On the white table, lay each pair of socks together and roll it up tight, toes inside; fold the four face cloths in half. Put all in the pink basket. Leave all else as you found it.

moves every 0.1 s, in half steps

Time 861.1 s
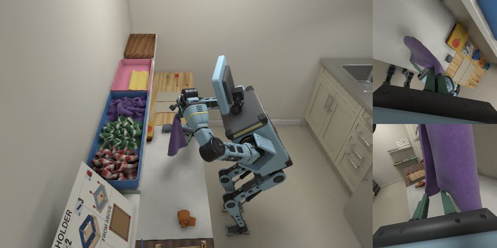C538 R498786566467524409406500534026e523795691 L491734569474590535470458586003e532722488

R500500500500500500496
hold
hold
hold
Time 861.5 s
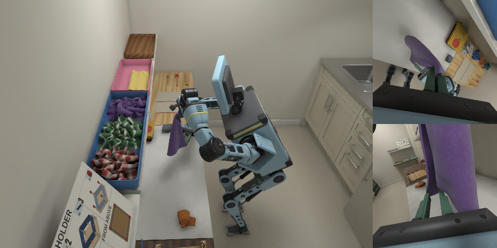C538 R498786566467524409406500534022e523795691 L491734569474590535470458586003e532722488

R500500500500500500496
hold
R500500500500500500496
hold
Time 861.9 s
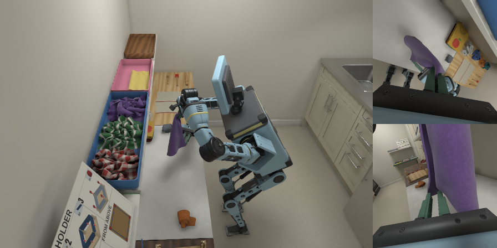C538 R498786566467524409406500534014e523795691 L491734569474590535470458586003e532722488

hold
hold
R500500500500500500496
hold
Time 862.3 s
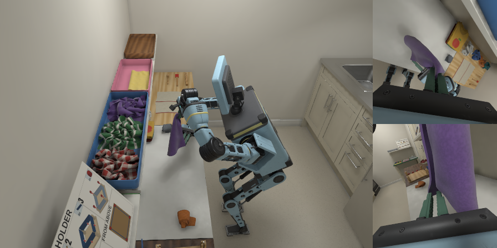C538 R498786566467524409406500534010e523795691 L491734569474590535470458586003e532722488

R500500500500500500497
hold
R500500500500500500504
hold
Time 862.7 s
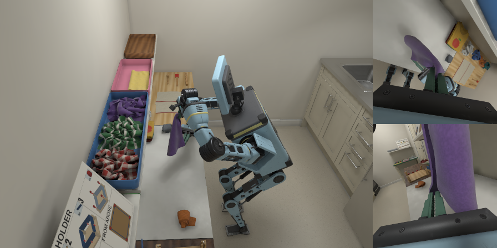C538 R498786566467524409406500534006e523795691 L491734569474590535470458586003e532722488

R500500500500500500497
hold
hold
hold
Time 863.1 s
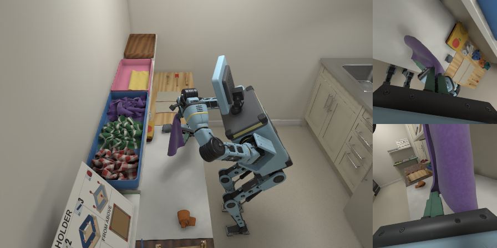C538 R498786566467524409406500534000e523795691 L491734569474590535470458586003e532722488

hold
hold
hold
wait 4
R503498506500502500508
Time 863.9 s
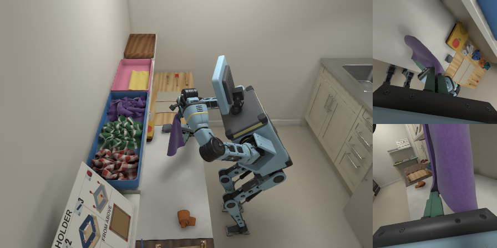C538 R498786566467524409406500534000e523795691 L491734569474590535470458586003e532722488

R506498510500506500518
R510496515500510500500
R511496517500512500513e508508506
R512496520500514500500e508508506
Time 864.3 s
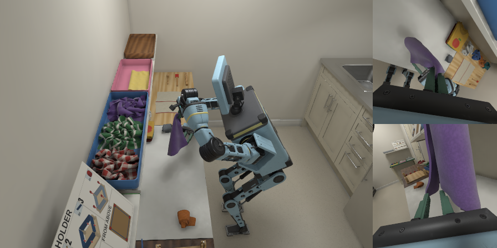C538 R500785569462524411408500540029e524797692 L491734569474590535470458586003e532722488

R512494520500514500511e508512502
R512494520500512500500e509514500
R512496520502512501505e507512499
R508496515500512500500e505508498
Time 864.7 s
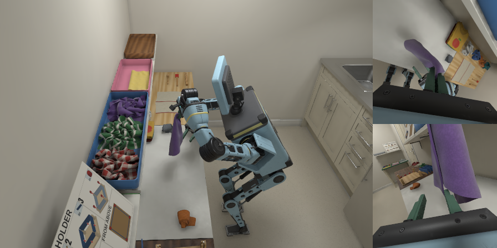C538 R502784574453524415413500548045e526800693 L491734569474590535470458586003e532722488

R506496510500508500500e504506497
Re501502498
hold
R500500500
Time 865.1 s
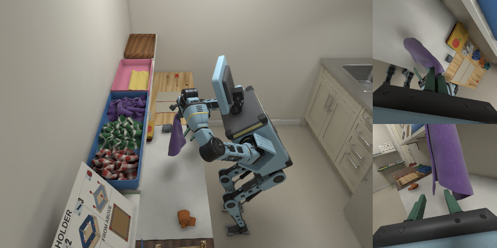C538 R503783575450524417414500552045e526801692 L491734569474590535470458586003e532722488

hold
hold
hold
hold
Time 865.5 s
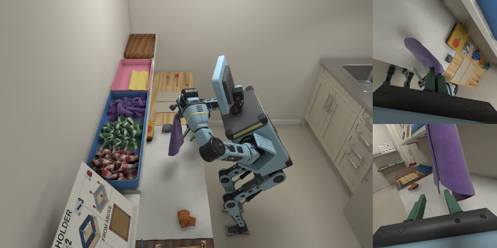C538 R503783575450524417414500552045e526801692 L491734569474590535470458586003e532722488

hold
hold
hold
hold
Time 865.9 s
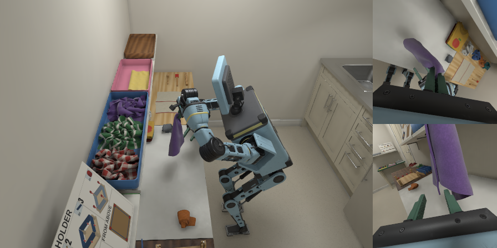C538 R503783575450524417414500552045e526801692 L491734569474590535470458586003e532722488

hold
hold
hold
hold
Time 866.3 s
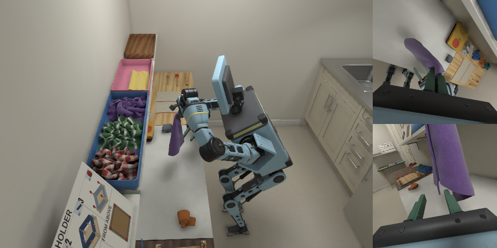C538 R503783575450524417414500552045e526801692 L491734569474590535470458586003e532722488

hold
hold
hold
hold
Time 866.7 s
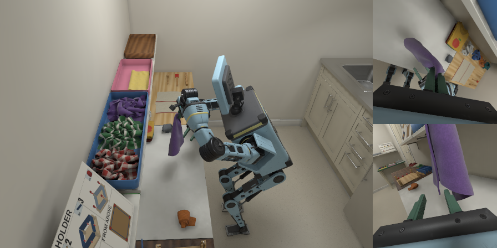C538 R503783575450524417414500552045e526801692 L491734569474590535470458586003e532722488

hold
hold
hold
hold
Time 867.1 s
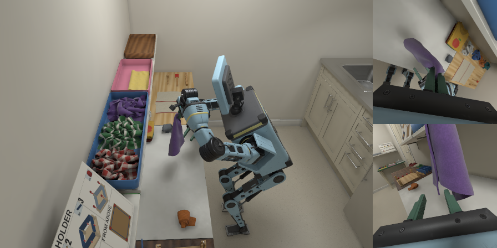C538 R503783575450524417414500552045e526801692 L491734569474590535470458586003e532722488

hold
hold
hold
hold
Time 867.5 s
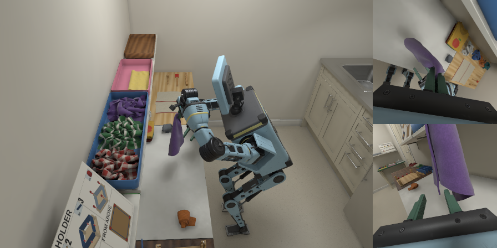C538 R503783575450524417414500552045e526801692 L491734569474590535470458586003e532722488

hold
hold
hold
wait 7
R495502497
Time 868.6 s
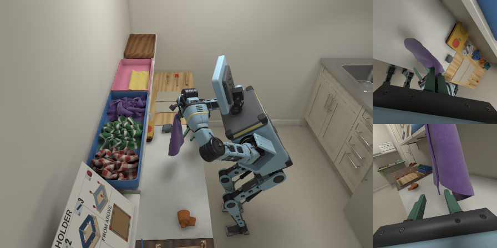C538 R503783575450524417414500552045e526801692 L491734569474590535470458586003e532722488

R488504496
R486504492
R483504489501502498500
R483506486
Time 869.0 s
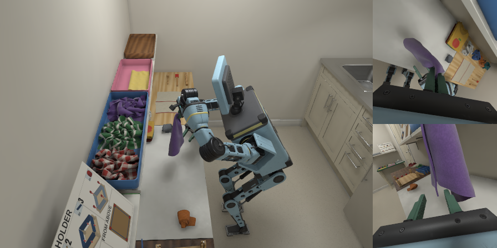C538 R500784574450525417415500552045e526801691 L491734569474590535470458586003e532722488

R484506483
R487506482
R489506483
R490504485
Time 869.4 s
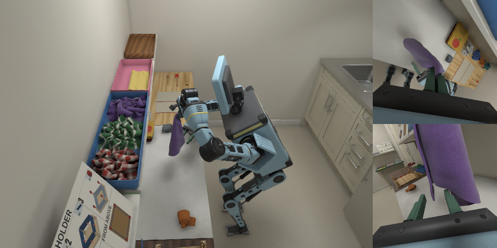C538 R497785570449525417415500552045e524802687 L491734569474590535470458586003e532722488

R494502490
R498500495
hold
hold
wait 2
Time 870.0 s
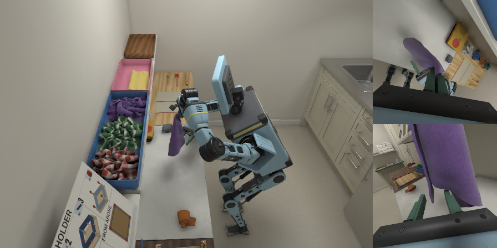C538 R497786568449525417415500552045e523802685 L491734569474590535470458586003e532722488

R496502498498500499496
R496502495
R497502494500500500496
R498502495500500500496
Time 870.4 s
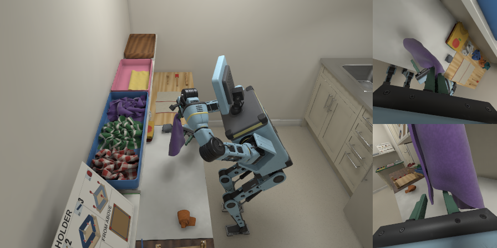C538 R496786567449525417415500552037e523803685 L491734569474590535470458586003e532722488

R499500497500500500496
R498500499500500500496
R500500500500500500496
R500500500500500500496
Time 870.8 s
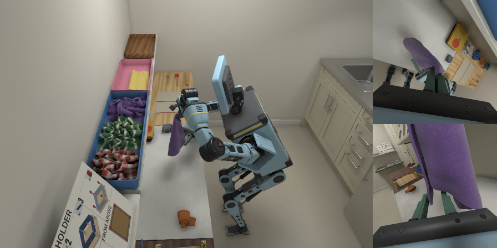C538 R496786567449524417415501552029e523803684 L491734569474590535470458586003e532722488

R500500500500500500496
R500500500500500500496
R500500500500500500496
R500500500500500500496
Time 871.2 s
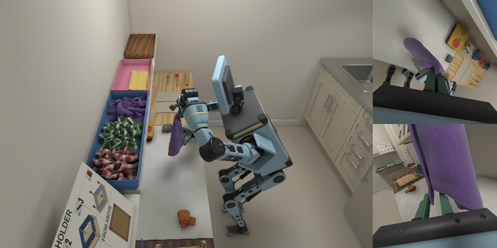C538 R496786567449524417415501552021e523803684 L491734569474590535470458586003e532722488

R500500500500500500496
R500500500500500500496
R500500500500500500496
R500500500500500500496
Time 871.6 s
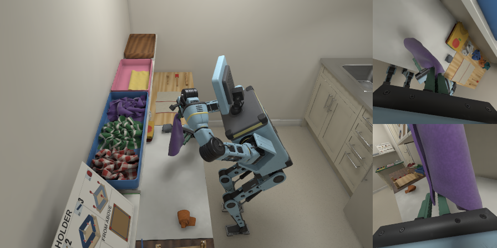C538 R496786567449524417415501552013e523803684 L491734569474590535470458586003e532722488

R500500500500500500496
R500500500500500500497
R500500500500500500497
hold
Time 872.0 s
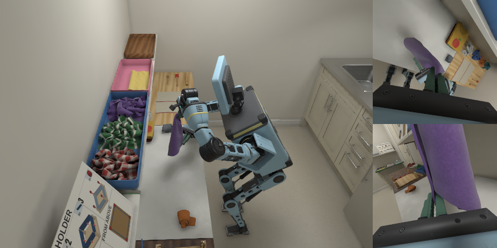C538 R496786567449524417415501552006e523803684 L491734569474590535470458586003e532722488

R500500500500500500497
hold
hold
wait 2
R500498509503498499506 L501502498502496496500
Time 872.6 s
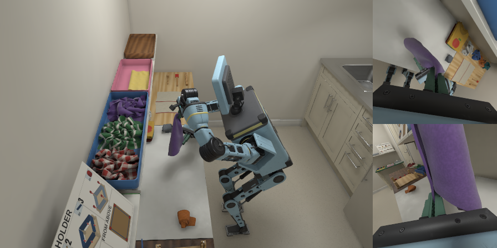C538 R496786567450525417415501552003e523803684 L491734569474590535470458586003e532722488

R498496517508494498500 L499504497505492491500
R496494525512492495500 L497506496508486486500
R495492531513492493500 L498508495509482482500
R495492534513490493500e498440542 L499508493511480483500
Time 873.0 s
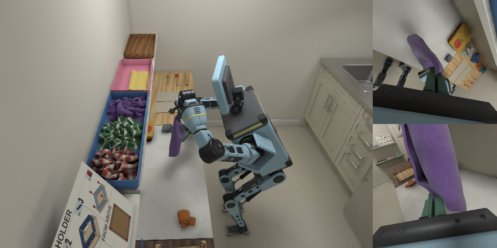C538 R495785573455534417412500547004e522795690 L491735568480590538456457579003e532723487

R495492534514490494500 L499506493511480483500
R495492536515490492500 L498506495509480482500
R495490536515490492500 L498506495510482481500
R496490537514490494500 L498508495511482483500
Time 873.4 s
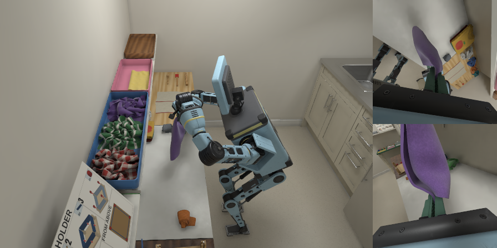C538 R493783581463545419409499541004e523783699 L490737566486589543440458568003e531726485

R495492534513490493500 L498508495511480483500
R495492534513490493500 L498506495511480483500
R495490534514490494500 L497506494509482482500
R495488531516492495500 L497506494510482481500
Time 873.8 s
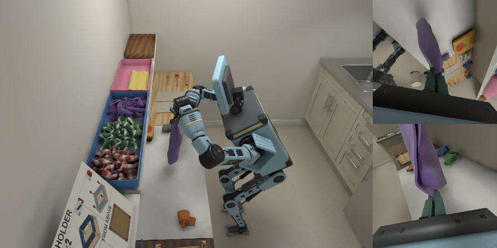C538 R492781588471555422406499534004e525776704 L490738565491587548426462555003e532728482

R495488527516492500500 L498506495512480482500
R492488523519494503500 L498506495511480483500
R490488522520496506500 L498506495509480482500
R489486521520496509500 L498506495509480482500e508506486
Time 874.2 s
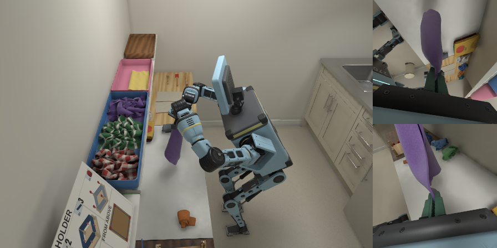C538 R490778594472564429405492530004e524770704 L489740564495584554414469540003e532731480

R490486519520496509500 L497506494511480483500
R491486518520496509500 L497506494511482483500
R491486518519494508500 L497510494511482483500
R488486518519494508500e496470495 L497512494516484483500
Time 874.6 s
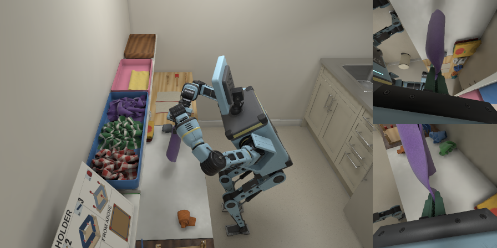C538 R488775598470572438405482524003e523765703 L489741563497579561406477525003e533733477

R487484520520496509500 L495512493520488488500
R490484519520496509500 L494514490524490490500
R490486519519496508500 L496514491525492491500
R490484519519496508500 L493514492525494491500
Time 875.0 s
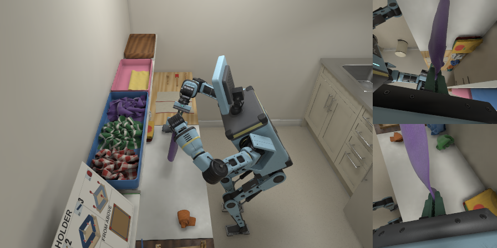C538 R486772602467579448406473518003e522759701 L487744561498567574403481515003e536741470

R491484518520496509500 L493516492527494492500
R490482515519496510500 L494516490527492492500
R488482514519500510500 L495516488527492492500
R487480511518502512500 L492518489525492491500
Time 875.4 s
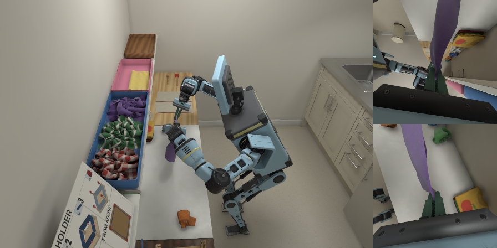C538 R483768605462583459408463512003e520753699 L486748559497551586401485506003e539750464

R488480510518504512500 L491518491526492494500
R488478510517504511500 L489518492527496496500e518534480
R488476510517504511500 L489518492528498499500e516538483
R488478510518504512500 L487520491529500502500
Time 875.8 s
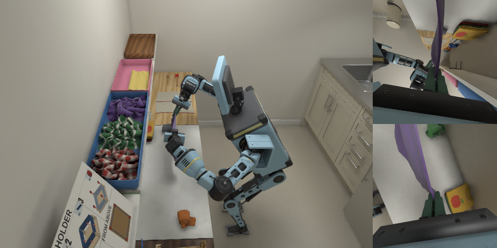C538 R481763607453583471412454509003e519748695 L484752557496533594401486500003e543759460

R489478508518504512500 L488520493528500503500
R489478508518502512500 L486520492528500503500e506556497
R488478510517502511500 L488520493527500505500e506566501
R490482506513504509500 L489516494521500502500e504560505
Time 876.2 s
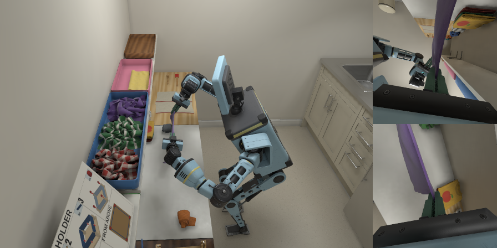C538 R478759609445582483416445505003e518742691 L481756555495513599402483498003e544771459

R494486503510502507500 L492512494515500501500e502540505
R498494504
hold
hold
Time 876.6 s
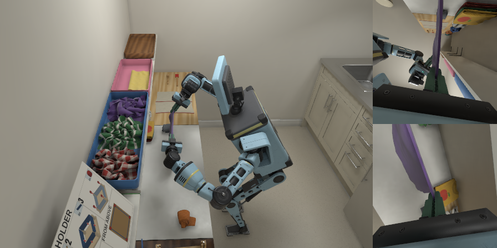C538 R478757609443581486418443503003e518740690 L480757555495508600402483497003e544777460

hold
hold
hold
hold
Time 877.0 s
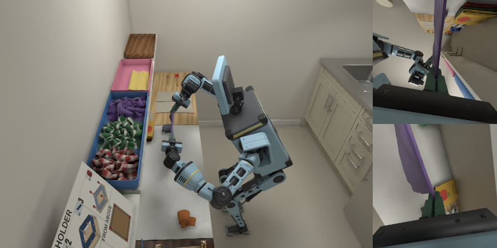C538 R478757609443581486418443503003e518740690 L480757555495508600402483497003e544777460

hold
hold
hold
hold
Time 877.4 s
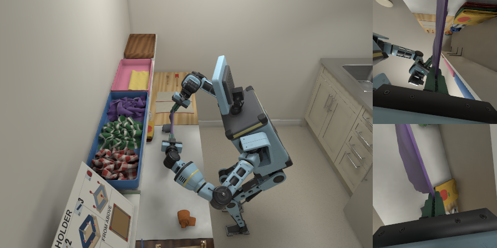C538 R478757609443581486418443503003e518740690 L480757555495508600402483497003e544777460

hold
hold
hold
hold
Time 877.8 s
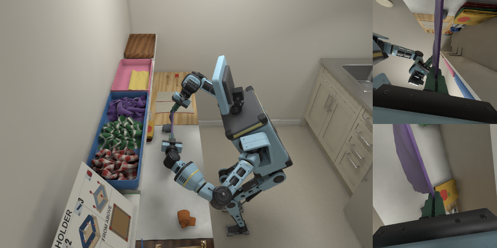C538 R478757609443581486418443503003e518740690 L480757555495508600402483497003e544777460

hold
hold
hold
hold
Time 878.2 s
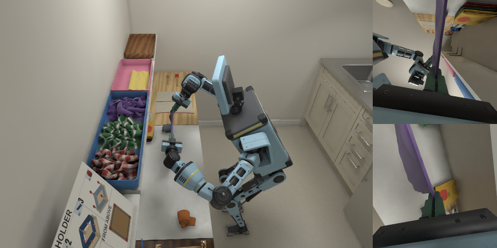C538 R478757609443581486418443503003e518740690 L480757555495508600402483497003e544777460

hold
hold
hold
hold
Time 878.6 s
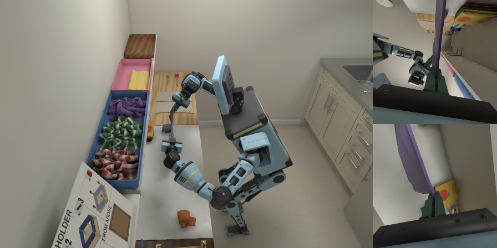C538 R478757609443581486418443503003e518740690 L480757555495508600402483497003e544777460

hold
hold
hold
hold
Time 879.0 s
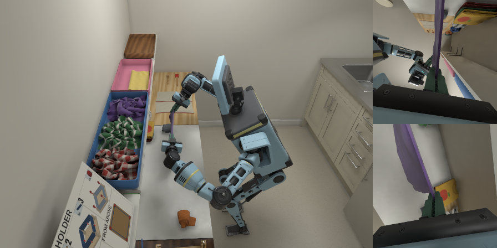C538 R478757609443581486418443503003e518740690 L480757555495508600402483497003e544777460

hold
hold
hold
hold
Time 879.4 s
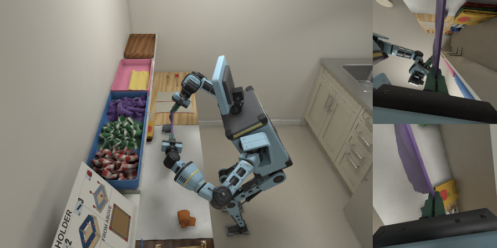C538 R478757609443581486418443503003e518740690 L480757555495508600402483497003e544777460

hold
hold
hold
hold
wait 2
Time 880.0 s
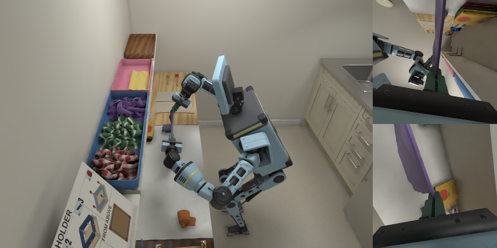C538 R478757609443581486418443503003e518740690 L480757555495508600402483497003e544777460

hold
hold
hold
R490504502500502504500 L491504500500500504500
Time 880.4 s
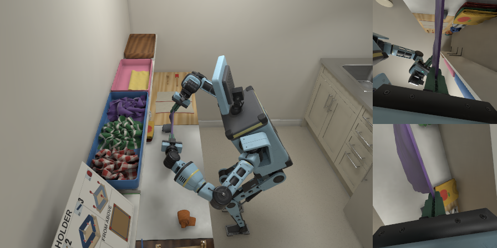C538 R478757609443581486418443503003e518740690 L480757555495508600402483497003e544777460

R479510500502502510500 L479510500500502509500e487518516
R468516501500504516500 L470516502500502513500e481528524
R462518500500504521500 L462518500499500518500e477524526
R460520499502502522500 L459518501501500519500
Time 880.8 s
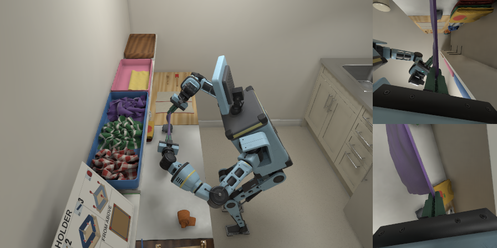C538 R471760609435575487424435505003e517742690 L474760555495508600404473498003e540781464

R460518499502502522500e498512504 L459518501501502519500
R460520499500504521500e498512504 L459518501501502519500
R459520501499504522500 L459518501500500521500
R460520499502502522500 L461518502503500520500
